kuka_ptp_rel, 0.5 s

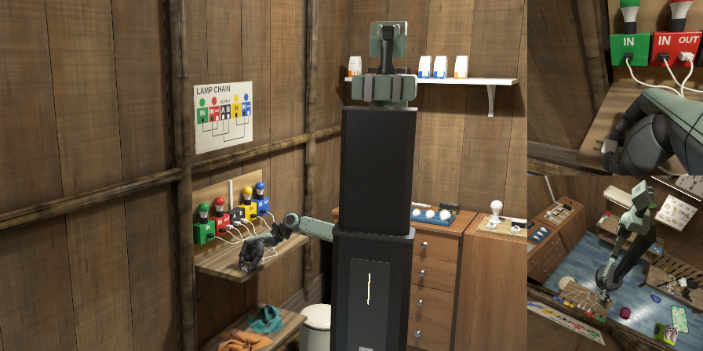R joints -78 -3 99 32 -54 10, 44 515 19, -58 19 -79, 31 95 0, 8, tips 19 36 149, 21 73 150, 8 53 78, -13 50 71. Torso joints 736. Base. Camera -1783 -185 843, 92 32 -22, 32 -95 0

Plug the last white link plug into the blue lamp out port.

PTP_REL {A1 1.38, A2 0.43, A3 11.20, A4 -8.95, A5 -6.90, A6 13.90}
GRIP(0.0)
SET_middle({middle_x 0.0, middle_y 0.6, middle_z -1.0})
SET_ring({ring_x 0.0, ring_y 1.6, ring_z -1.6})
